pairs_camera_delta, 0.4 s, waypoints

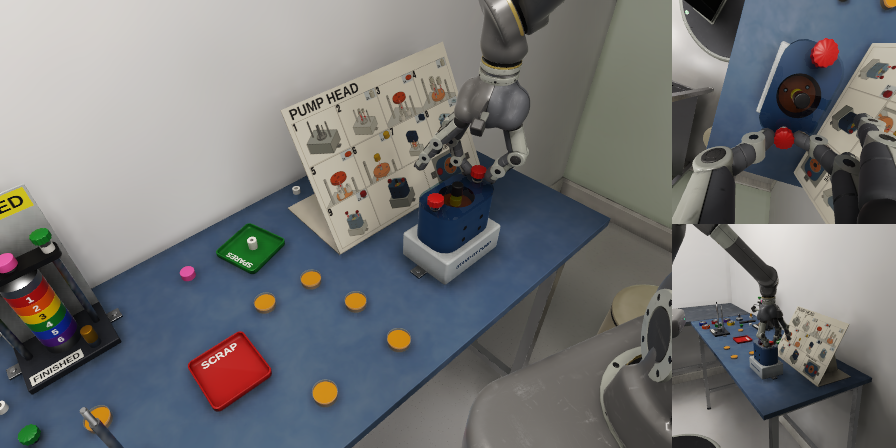R 256 -100 867, 4 72 69, -86 -33 39, 22, tips 0 -24 175, 30 99 175, 0 21 177, -30 94 176. Base. Camera 703, -7 -73 -68

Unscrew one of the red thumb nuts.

position x=+0 y=+0 z=+0 rotation rx=-0.2 ry=-2.1 rz=-1.9 grip=+7 thumb thumb_x=+0 thumb_y=-4 thumb_z=+0 index index_x=+0 index_y=+0 index_z=+0 middle middle_x=+0 middle_y=+4 middle_z=+0 ring ring_x=+0 ring_y=+0 ring_z=+0 | base forward=+0 left=+0 turn_left=+0.0
